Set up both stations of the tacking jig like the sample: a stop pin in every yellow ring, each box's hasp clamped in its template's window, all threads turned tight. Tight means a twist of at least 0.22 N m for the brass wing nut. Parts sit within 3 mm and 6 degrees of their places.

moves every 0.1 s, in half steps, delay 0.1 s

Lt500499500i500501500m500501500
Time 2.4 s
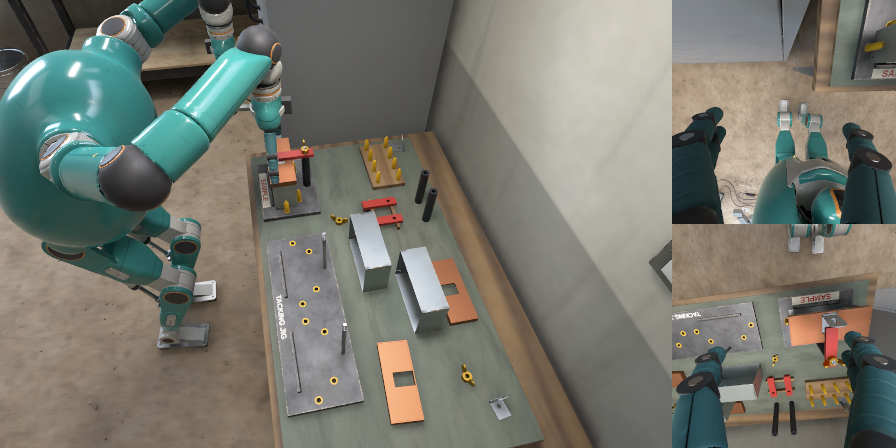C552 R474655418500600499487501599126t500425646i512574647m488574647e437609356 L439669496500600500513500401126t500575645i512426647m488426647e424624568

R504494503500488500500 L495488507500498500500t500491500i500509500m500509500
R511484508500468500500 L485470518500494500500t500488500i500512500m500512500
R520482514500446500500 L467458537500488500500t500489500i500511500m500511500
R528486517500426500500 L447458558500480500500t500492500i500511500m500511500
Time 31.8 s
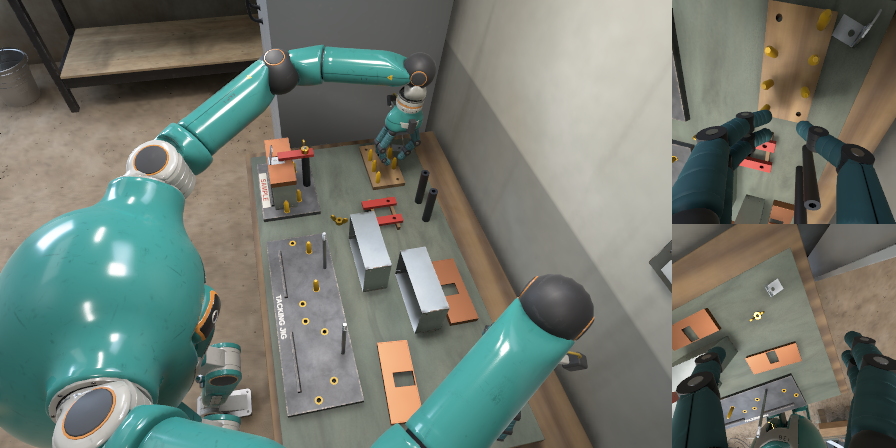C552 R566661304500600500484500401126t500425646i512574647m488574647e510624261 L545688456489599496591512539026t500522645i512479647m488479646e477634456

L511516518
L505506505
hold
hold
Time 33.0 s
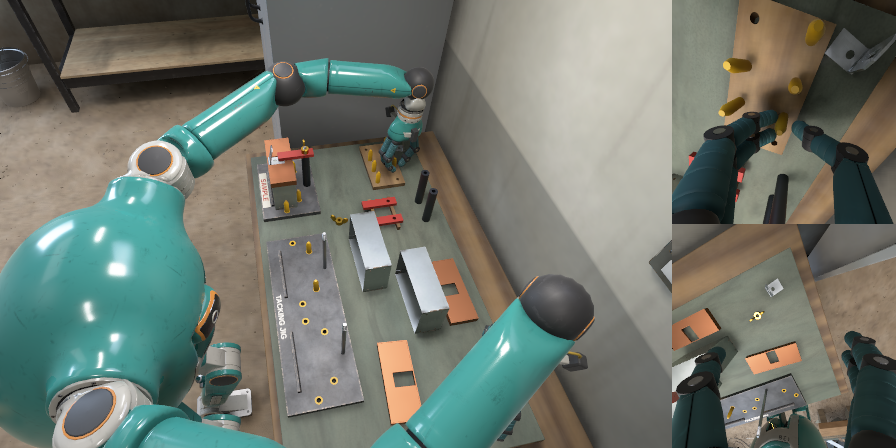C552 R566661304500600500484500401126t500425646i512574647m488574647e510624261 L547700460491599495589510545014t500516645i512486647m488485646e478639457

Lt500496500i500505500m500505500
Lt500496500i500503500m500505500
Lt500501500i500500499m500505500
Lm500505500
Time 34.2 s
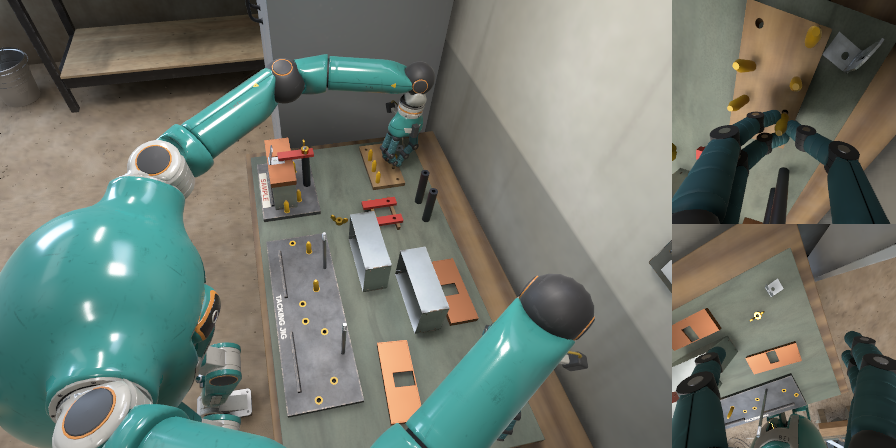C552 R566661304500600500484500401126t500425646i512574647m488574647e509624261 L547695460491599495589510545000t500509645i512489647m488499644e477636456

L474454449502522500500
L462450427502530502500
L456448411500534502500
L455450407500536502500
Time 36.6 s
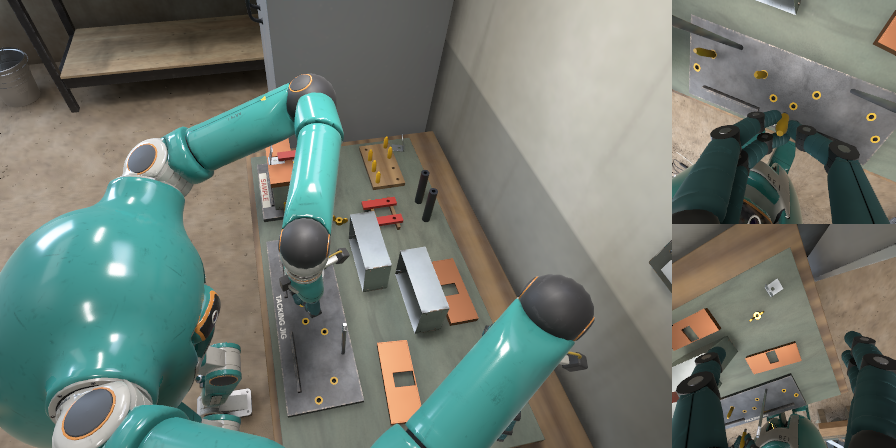C552 R566661304500600500484500401126t500425646i512574647m488574647e510624261 L493684348495598517547518413000t500510645i512489647m488500644e496619412

L498538498498500500500
L500520500
hold
hold
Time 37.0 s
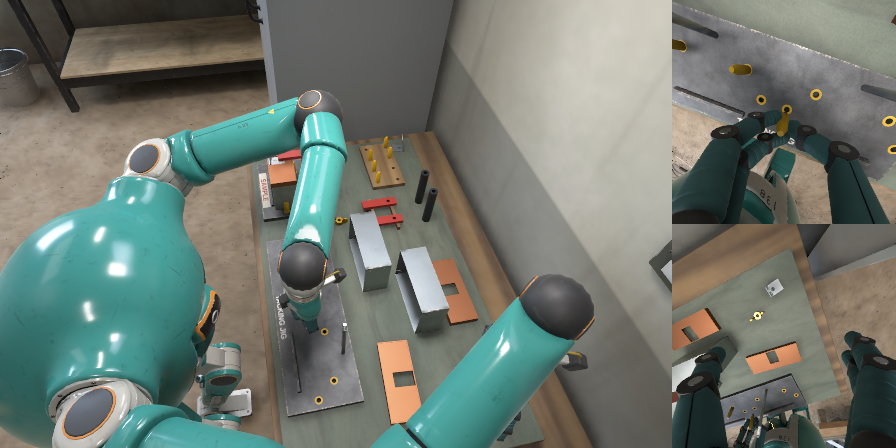C552 R566661304500600500484500401126t500425646i512574647m488574647e509624261 L492693346495598517545517413000t500510645i512489647m488500644e498624411

hold
L500502500498500500500
L500506502496500499500e497494508
L499510504494500499500e498500514
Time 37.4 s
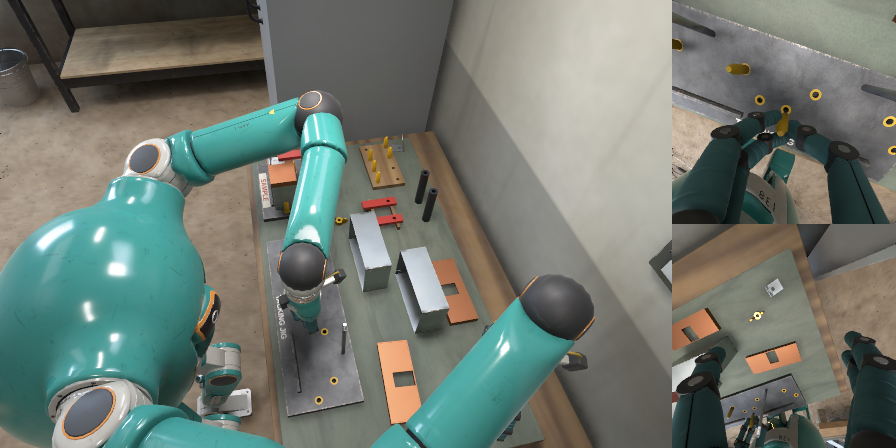C552 R566661304500600500484500401126t500425646i512574647m488574647e509624261 L492694346495599516545516412000t500510645i512489647m488500644e498624411

L499510504494500497500
L499510504494500499500
L502508502496500499500
L500506502496500499500
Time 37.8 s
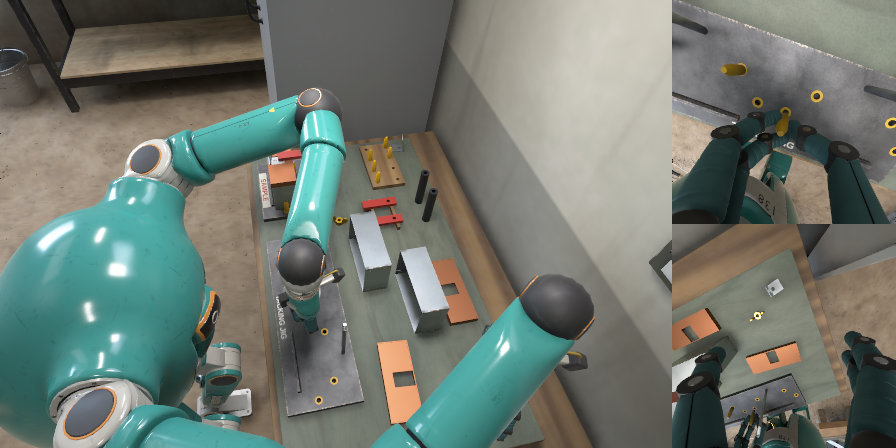C552 R566661304500600500484500401126t500425646i512574647m488574647e510624261 L492696347496599512545512412000t500510645i512489647m488500644e498625414

L500504500
L500504500
L500508500
L500510500
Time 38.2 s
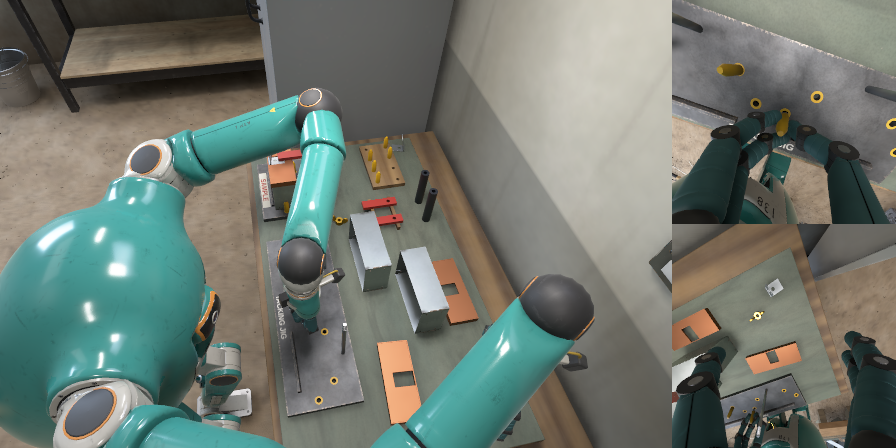C552 R566661304500600500484500401126t500425646i512574647m488574647e510624261 L492697347496599510545511412000t500510645i512489647m488500644e498626415

L500512500
L500512500
L500510500
L500510500
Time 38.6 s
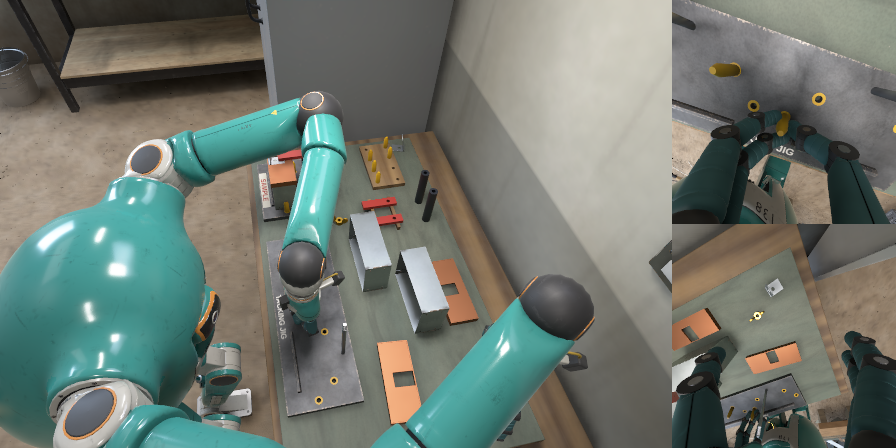C552 R566661304500600500484500401126t500425646i512574647m488574647e510624261 L492700347496599511545511412000t500510645i512489647m488500644e498628415

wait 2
L500504500t500494498i500512495
Lt500498499i500504498m500501500
Lt500501500i500499500m500499500
L500500500t500502500i500498500m500498500
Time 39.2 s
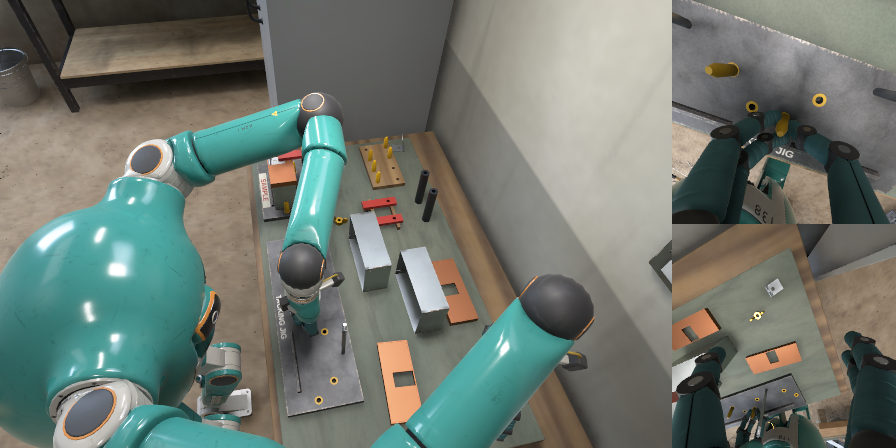C552 R566661304500600500484500401126t500425646i512574647m488574647e510624261 L492701347497599510545511412000t500510645i512489647m488500644e499628415

L500498500t500503500i500497500m500496500
L500490500t500504500i500496500m500495500
L500472500t500507500i500494499m500488502
L500452502t500503500i500498499
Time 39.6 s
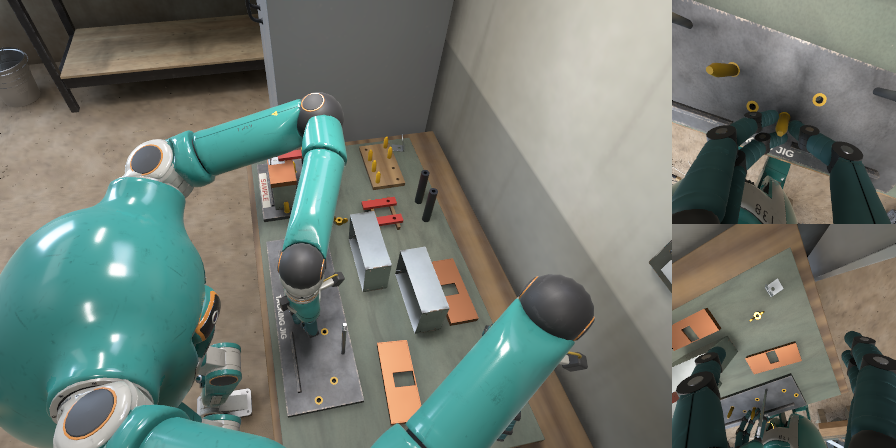C552 R566661304500600500484500401126t500425646i512574647m488574647e510624261 L492700347496599511545511412006t500514645i512486647m488496644e498628415

L501432506500498500500t500506500i500495499m500487502
L504418511500496500500i500496500m500491501
L511410530500488500500t500504500m500493501e472452532
L518410550500480500500e465454551
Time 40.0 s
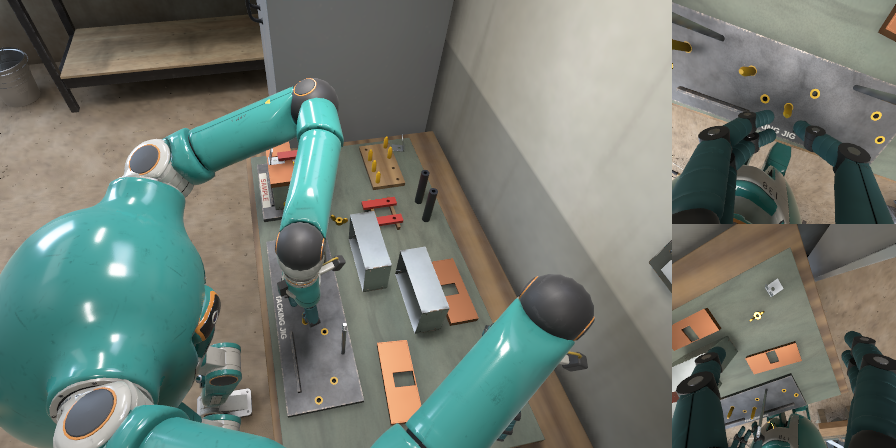C552 R566661304500600500484500401126t500425646i512574647m488574647e510624261 L493686348497599510547510412022t500520645i512480646m488483646e495621417

L528422572500472500500e460466568
L533444589502466502500e459484576
L538460598502460500500e456494582
L539478602500456500500e454504579
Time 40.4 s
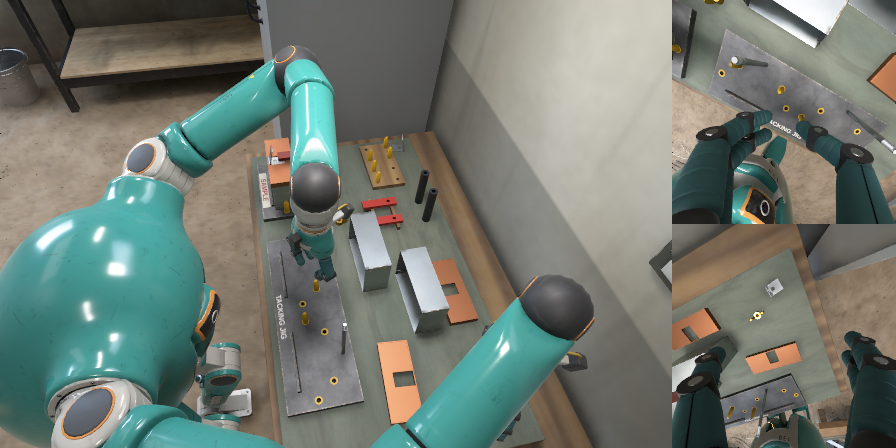C552 R566661304500600500484500401126t500425646i512574647m488574647e510624261 L499668365494599509566511426026t500522645i512479647m488479646e484613436

L539490604500456500500e452510577
L540500608502456500500e454516569
L543506607500456500500e455518561
L541514604500458500500e456518553
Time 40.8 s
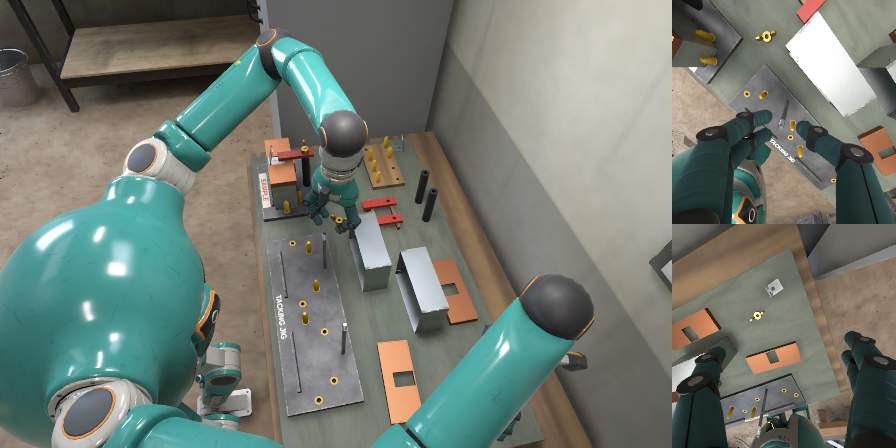C552 R566661304500600500484500401126t500425646i512574647m488574647e509624261 L507666386492599506585510448026t500522645i512479647m488479646e476615448

L541518604500458500500
L541522604500458500500
L541526604500456500500
L539530602502458500500
